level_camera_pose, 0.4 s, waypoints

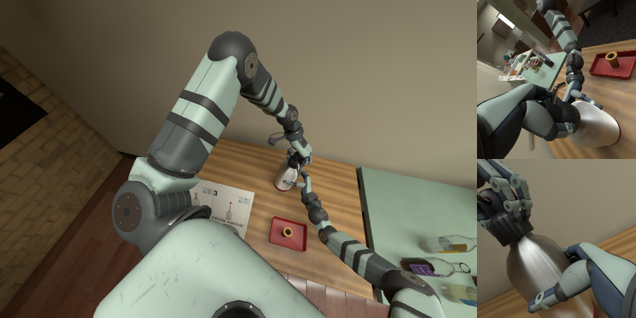R 240 651 331, -73 16 66, 67 -1 74, 81, tips 14 -13 102, 18 86 105, 3 86 106, -10 84 103. L 227 542 333, -1 100 0, -81 -1 59, 42, tips 15 -11 105, 19 -65 105, 2 -66 105, -11 -60 102. Base. Head 40 58. Camera 774, 0 85 53, 100 0 0
R560663333427516566567499574081t500500500i500500500m500500500r500500500 L557635333499600500419499559042t500500500i500500500m500500500r500500500 B500500500 E500500

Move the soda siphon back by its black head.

R560663333426516565566499575081t500499500i500500501m500501500r500501500 L557635333499600500420499560028t489464488i499522494m502512497r501505499 E499500
